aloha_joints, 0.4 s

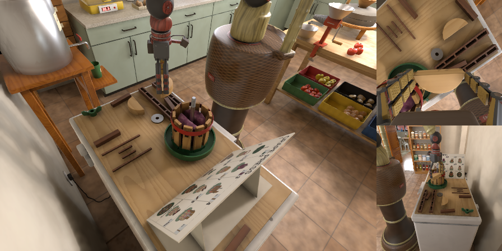R joints -11 8 41 99 -1 32 34, 508 92 215, 0 -1 -100, -38 -92 1, 116. Torso joints 402. Base. Camera 746 709 674, -35 -58 -73, -88 46 6
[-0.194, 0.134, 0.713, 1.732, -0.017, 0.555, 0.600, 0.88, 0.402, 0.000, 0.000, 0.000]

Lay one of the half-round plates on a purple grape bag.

[-0.405, 0.022, 0.723, 1.851, -0.003, 0.551, 0.279, 0.78, 0.402, 0.000, 0.000, 0.000]
